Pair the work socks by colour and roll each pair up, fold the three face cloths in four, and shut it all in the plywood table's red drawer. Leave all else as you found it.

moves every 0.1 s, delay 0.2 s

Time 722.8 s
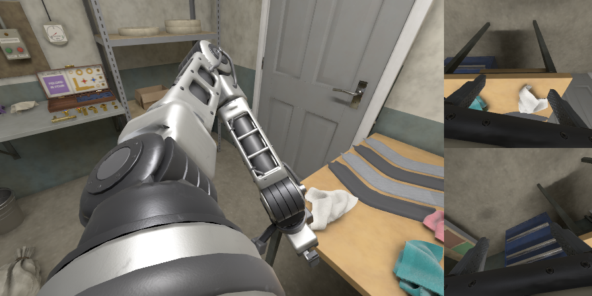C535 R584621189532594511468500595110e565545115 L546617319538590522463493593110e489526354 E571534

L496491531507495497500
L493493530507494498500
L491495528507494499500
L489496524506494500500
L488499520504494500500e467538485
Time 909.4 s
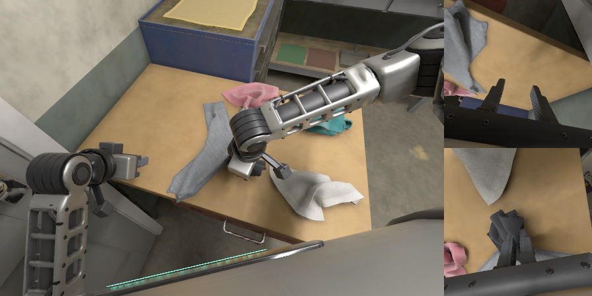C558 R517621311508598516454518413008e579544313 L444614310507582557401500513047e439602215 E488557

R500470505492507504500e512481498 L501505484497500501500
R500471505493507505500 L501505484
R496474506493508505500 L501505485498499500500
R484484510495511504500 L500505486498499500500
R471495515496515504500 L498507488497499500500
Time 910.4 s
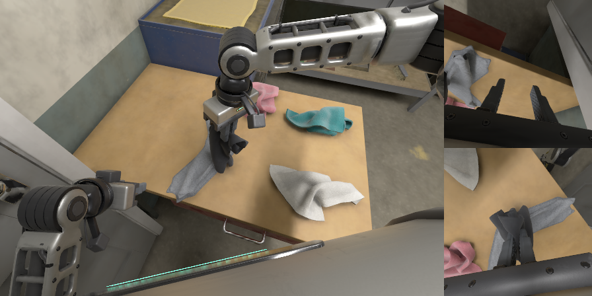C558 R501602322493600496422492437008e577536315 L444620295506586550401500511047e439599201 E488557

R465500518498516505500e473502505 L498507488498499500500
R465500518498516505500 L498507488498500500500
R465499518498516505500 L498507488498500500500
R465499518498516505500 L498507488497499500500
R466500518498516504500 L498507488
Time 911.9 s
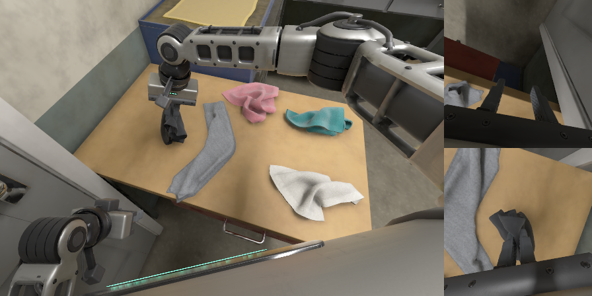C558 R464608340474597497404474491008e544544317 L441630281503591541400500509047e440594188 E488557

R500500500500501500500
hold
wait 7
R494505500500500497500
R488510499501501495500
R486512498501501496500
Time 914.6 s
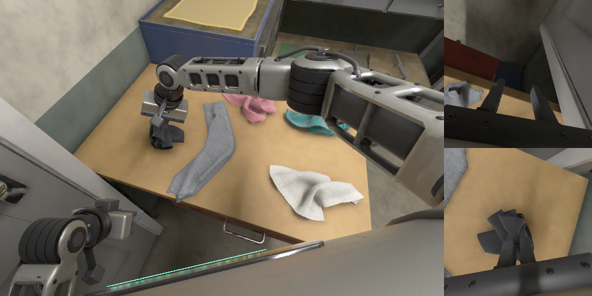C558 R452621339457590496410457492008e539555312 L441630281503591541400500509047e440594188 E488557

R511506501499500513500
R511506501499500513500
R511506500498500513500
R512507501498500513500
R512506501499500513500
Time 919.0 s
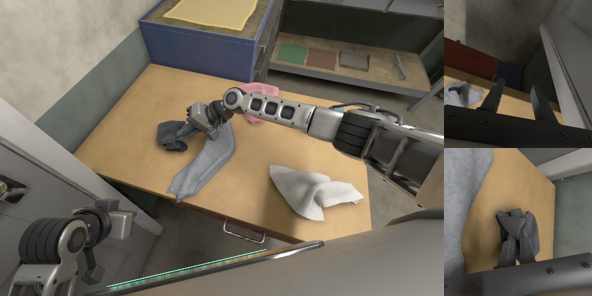C558 R466628340421561492439421495008e565574302 L441630281503591541400500509047e440594188 E488557

R501496501
R503494501e506494504
R505494500e508493504
R506493500e508495502
R507493501e508497500
R507493501e508497500
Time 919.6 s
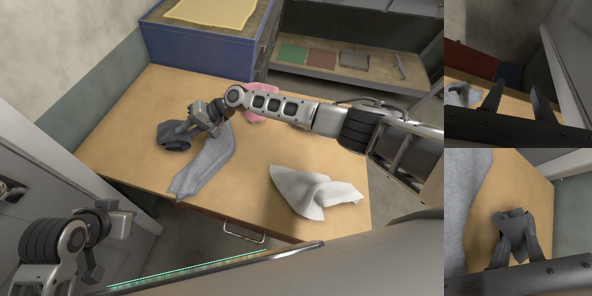C558 R468625340421561492439421495026e567572304 L441630281503591541400500509047e440594188 E488557

R506494501500500499500e507497500
R503496500e504498500
Re502499500
hold
hold
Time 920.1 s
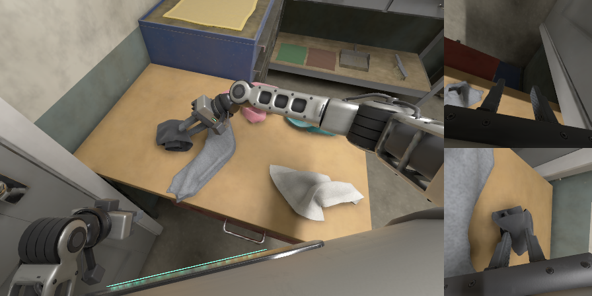C558 R471622341421561492439421494026e570570304 L441630281503591541400500509047e440594188 E488557

R501495500501498495505
R503490500502495490510
R503487501503494487500
R503488500502494487504
R503487500502494487500
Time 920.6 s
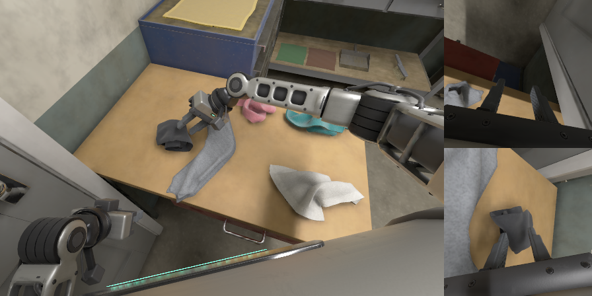C558 R472619341428569490432428490036e570566306 L441630281503591541400500509047e440594188 E488557

R503488498503494487500
R503495486505492488500
R503502473508489490500
R503505467509488492500e502491503
R502505467509488492500
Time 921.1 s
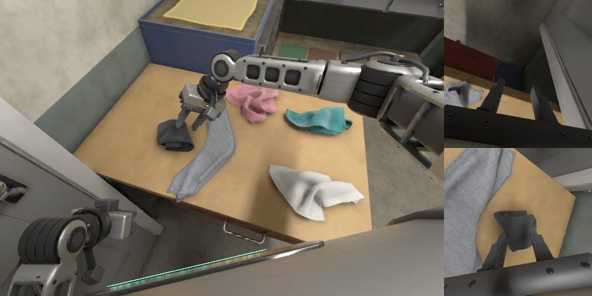C558 R473615337448584488419446475040e566556312 L441630281503591541400500509047e440594188 E488557

R502505467509488492500
R501505467509488492500
R502504467509488492500
R502504467509488491500
R502504468509489491500
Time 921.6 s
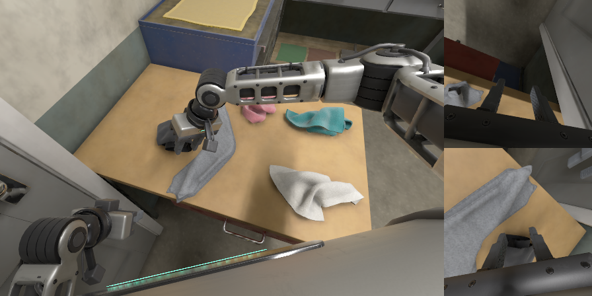C558 R474618319463593494421465449040e565553314 L441631281503591541400500509047e440594188 E488557

R501504470508489492500e484495504
R501503481505493496500
hold
hold
hold
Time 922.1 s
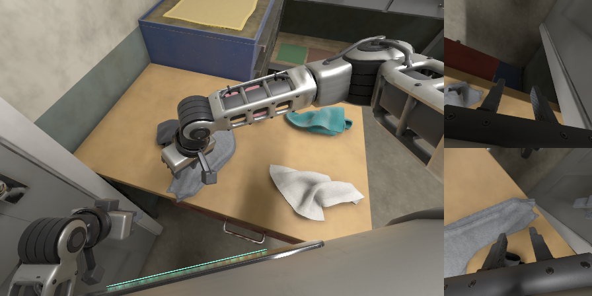C558 R475619305475597502428482433040e559551315 L441630281503591541400500509047e440594188 E488557

R498506494501496494500
R497513489502493488500
R497515486503492486500
R498515487503492487500
R498515487502492487500
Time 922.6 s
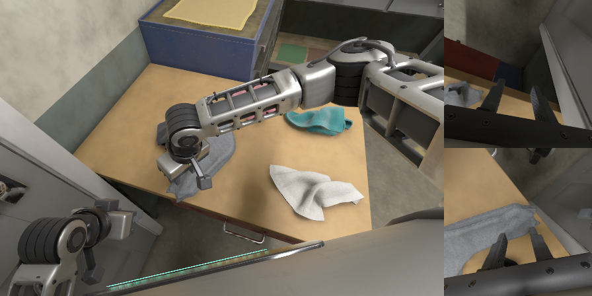C558 R475623302486599502431492428040e553551315 L441630281503591541400500509047e440594188 E488557

R497515488502492487500
R498518493502495492500
R500519497
R500513500500500500500
R500505500
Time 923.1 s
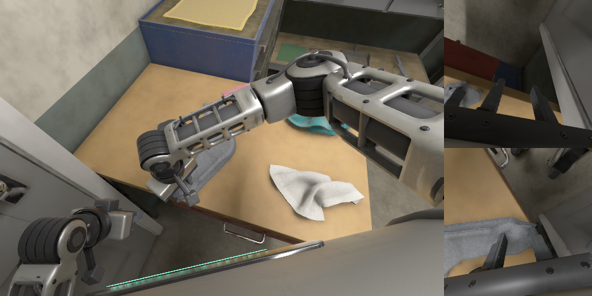C558 R474632297505600506440507420040e538554312 L441630281503591541400500509047e440594188 E488557

hold
hold
hold
R500501500
R500502500
R500503500
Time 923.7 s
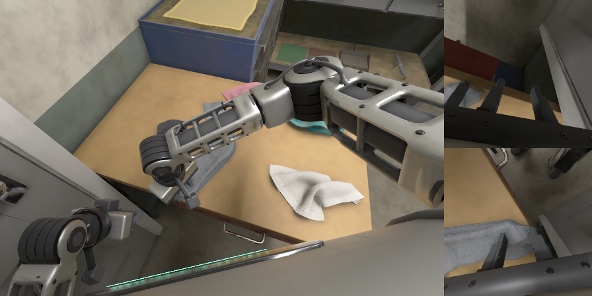C558 R474634297505600506441507420040e537556311 L441630281503591541400500509047e440594188 E488557

R500503500
R500503500
R500503500
hold
R500503500
R500504500
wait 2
R500503500499500500490
R500503500499500500490
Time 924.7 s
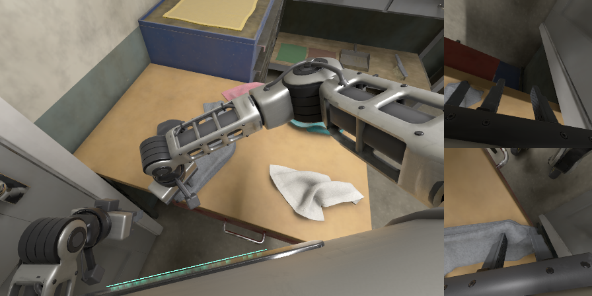C558 R473635297505600506441507420040e537556311 L441630281503591541400500509047e440594188 E488557

R500504500500500500490
hold
R500503499500500500490
R500503499500500500490
R500503499499500500490
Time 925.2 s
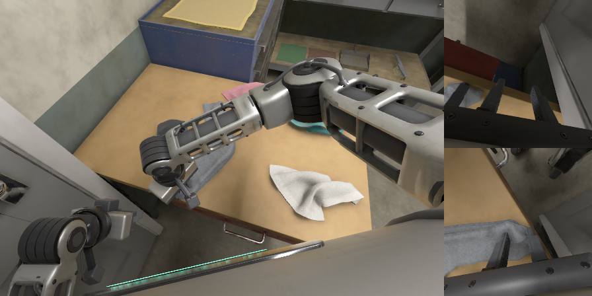C558 R473635297505600506441507420030e537556311 L441630281503591541400500509047e440594188 E488557

hold
R500504500
hold
R501503499500500500503
hold
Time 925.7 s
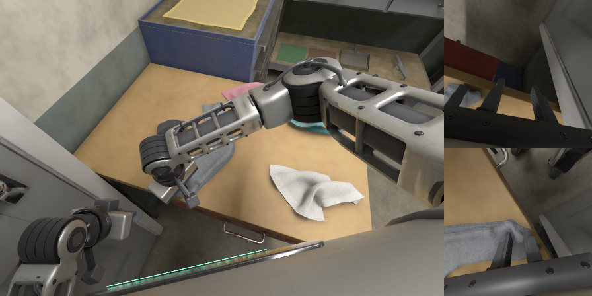C558 R473635297505600505441507420021e537556311 L441630281503591541400500509047e440594188 E488557

R500503500500500500490
R501503500499500500490
R501504499
hold
R501504499500500500493
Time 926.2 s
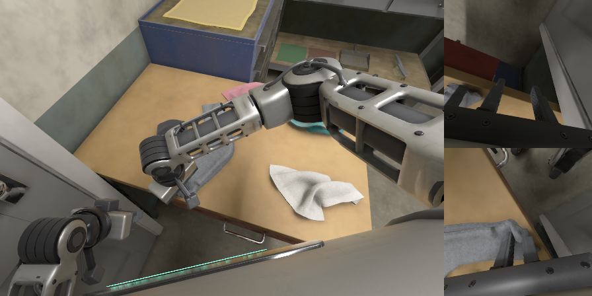C558 R473634297505600506441507420015e537556311 L441630281503591541400500509047e440594188 E488557

hold
hold
hold
R500503499
hold
hold
R501504499
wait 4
R501503499
hold
hold
R500504499
hold
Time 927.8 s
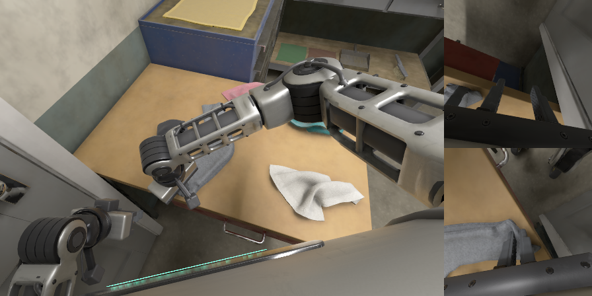C558 R473634297505600506441508420008e537556311 L441630281503591541400500509047e440594188 E488557

hold
hold
hold
hold
hold
R501503499
hold
hold
R500504499
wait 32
R501496501494500504500
R503492501489500507500
R503489502488500509500
R502487502489500509495
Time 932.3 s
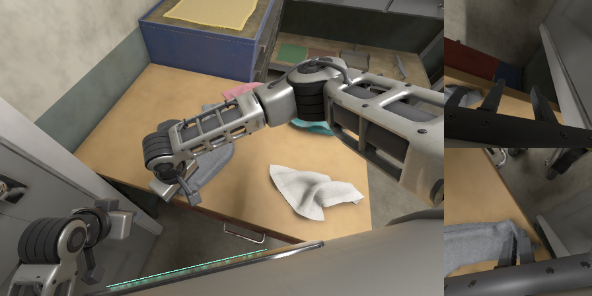C558 R474634297503600503441504420007e539556312 L441630281503591541400500509047e440594188 E488557

R501491502494501506500
R500497501498500502500
hold
hold
R500500500
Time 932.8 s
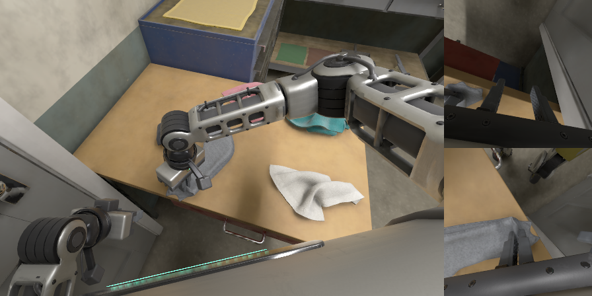C558 R474629298491599488441485421005e548556313 L441630281503591541400500509047e440594188 E488557

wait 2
R502497501495501503500
R503494503491502507500
R504493505490502508500
R503493505490501508500
R503493504490501508500
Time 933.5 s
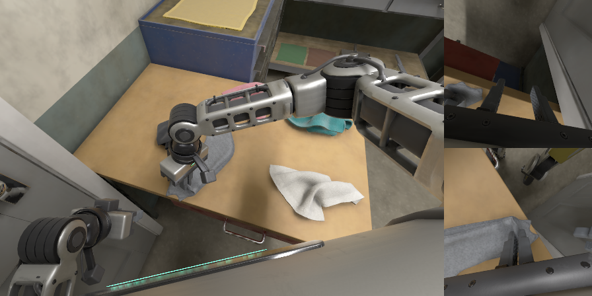C558 R475627299485597480441475423005e552556313 L441630281503591541400500509047e440594188 E488557

R504493504489502508500
R505496506489501508500
R506500508490501509500
R507501509490500509500
R508501509490500508500
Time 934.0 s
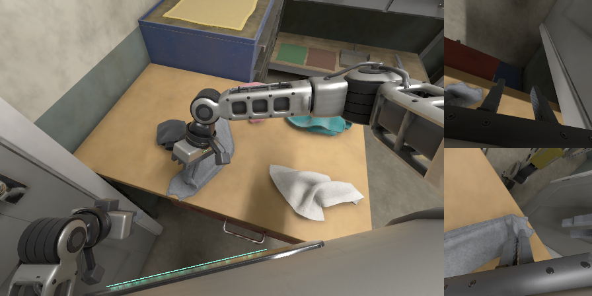C558 R477624302471588463445453431004e562559312 L441630281503591541400500509047e440594188 E488557

R507501509490500508500
R507502509490500508500
R508506509490500508500
R508509509491500508500
R508511509491500507500
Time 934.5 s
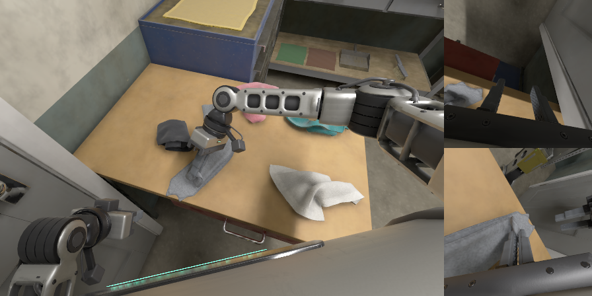C558 R482625307458574448453433442004e568564308 L441630281503591541400500509047e440594188 E488557

R507510509492500507514
R505508506495500504500
R503504504498500501500
R504499505
R506495508
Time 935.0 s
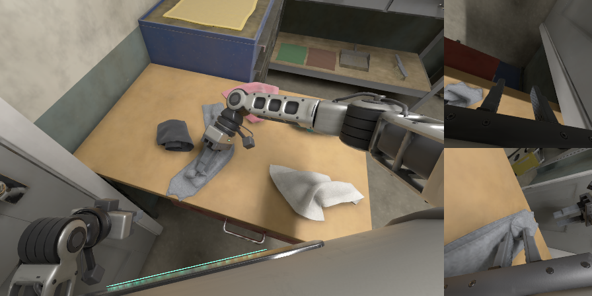C558 R485630311451561438461421452018e566570305 L441630281503591541400500509047e440594188 E488557

R508493510
R508493509
R507493509
R506493508e502493504
R504496505e502494503
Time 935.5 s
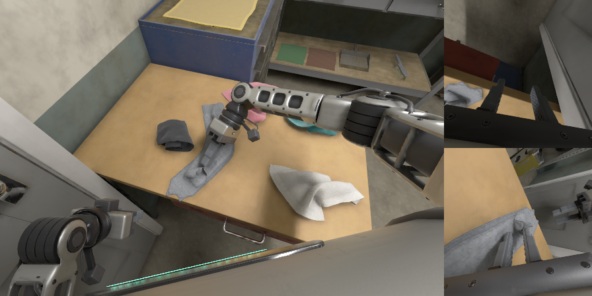C558 R489627315451561438461421452018e567569305 L441630281503591541400500509047e440594188 E488557

hold
hold
hold
R497496497504500497503
R494493493509500493507
R493491491511499492500
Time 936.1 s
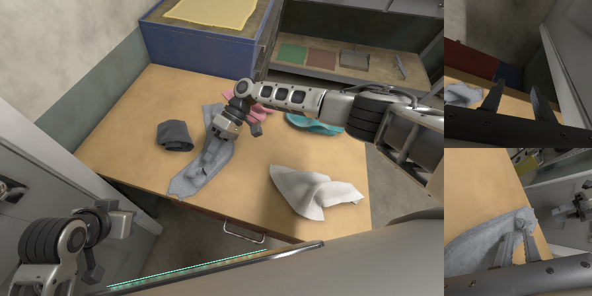C558 R490626317451562439461421452018e568567307 L441630281503591541400500509047e440594188 E488557

R493491491510500492504
R493491492510500492500
R492492492510499492500
R491498489511499491500
R489504486512499490500
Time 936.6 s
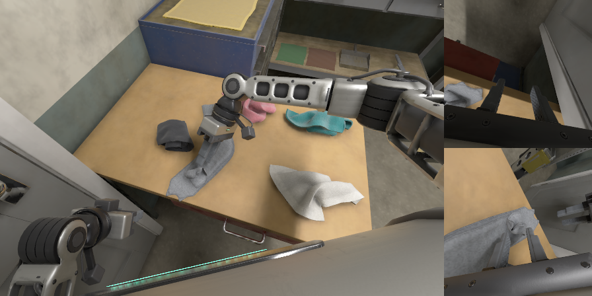C558 R486621313460578451451437439029e571560309 L441630281503591541400500509047e440594188 E488557

R488507486513498490500
R489507487513498490503
R489507486513498490500
R489506486513498490500e472491506
R489506486513498491500e469491505
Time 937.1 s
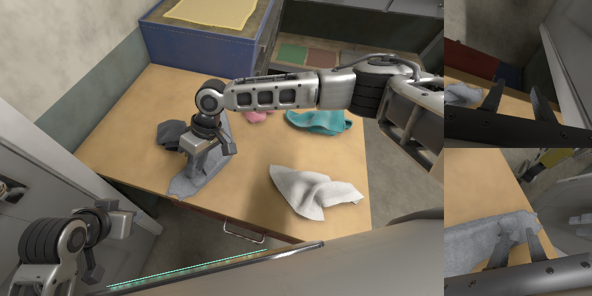C558 R481623306477593470444462426032e563556313 L441630281503591541400500509047e440594188 E488557

R489506487513499491500e467494502
R488506487513499490500
R489505488512498491500
R493502492507499494500
hold
